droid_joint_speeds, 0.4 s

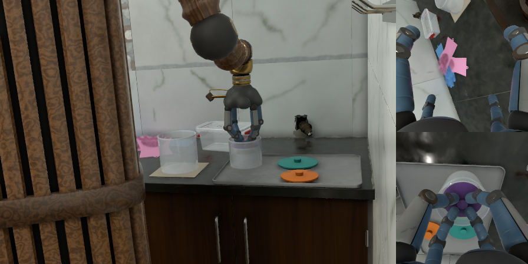R joints -49 -22 71 95 21 -87 50, 386 -550 95, 0 0 -100, 32 -95 0, 24, tips 0 -22 179, 23 0 179, 0 22 179, -22 0 179. L joints 27 6 -19 99 51 -103 -18, 584 114 293, 4 -73 -68, -91 26 -32, 195, tips 0 110 179, 110 0 179, 0 -110 179, -110 0 179. Torso joints 740. Base. Camera -1054 -153 456, 96 -16 -21, -18 -98 -8

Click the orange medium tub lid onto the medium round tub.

[0.33, -0.19, -0.30, 0.39, 0.02, 0.00, 0.09, 0.85, 0.000, -0.007, -0.001, 0.004, 0.000, -0.001, 0.000, 0.008, 0.000, -0.006, 0.000, -0.001, 0.00, -0.01, 0.00, 0.00, 0.00, 0.00, 0.00, 0.00, 0.000, 0.000, 0.000, 0.000, 0.000, 0.000, 0.000, 0.000, 0.000, 0.000, 0.000, 0.000, 0.002, 0.000, 0.000, 0.000]
